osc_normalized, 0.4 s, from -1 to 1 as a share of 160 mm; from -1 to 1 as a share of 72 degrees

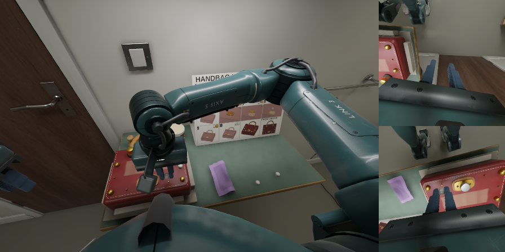R 294 17 138, 0 0 -100, -1 100 0, 14. L 306 350 173, 0 1 -100, 16 99 1, 30. Base. Head -10 43. Camera 111 -14 480, 72 -13 -68, -18 -98 0

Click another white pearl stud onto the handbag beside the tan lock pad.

[-0.003, 0.006, -0.059, 0.000, 0.000, 0.000, 1.00, 0.000, 0.000, 0.000, 0.000, 0.000, 0.000, 0.45, 0.000, 0.000, 0.000, 0.000, 0.000]
